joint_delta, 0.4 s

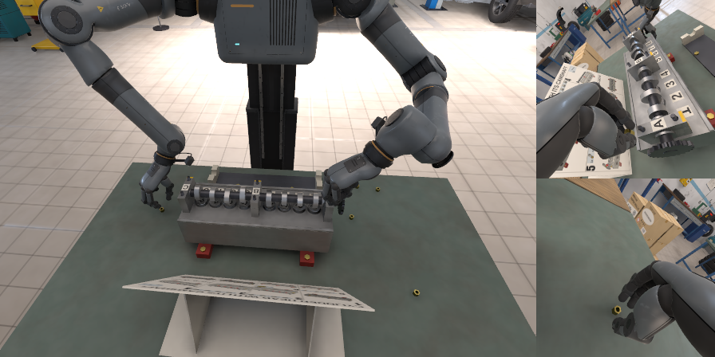R joints 73 59 -133 113 -164 62 -25, 355 -331 37, 1 1 -100, 77 -64 0, 25, tips 17 26 123, 25 68 124, 6 68 124, -13 40 67. L joints 8 52 -15 99 -96 72 119, 460 205 216, 0 1 -100, -26 96 1, 4, tips 16 -35 123, 24 -56 125, 6 -54 125, -14 -43 56. Torso joints 830. Base. Camera 912 87 704, -72 -8 -69, -9 100 -2

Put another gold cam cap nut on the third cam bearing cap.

R500500500500501500500499t500500500i500500500m500500500r500500500 L429510528598416415698496t501488496i500505498m500506497r500500500
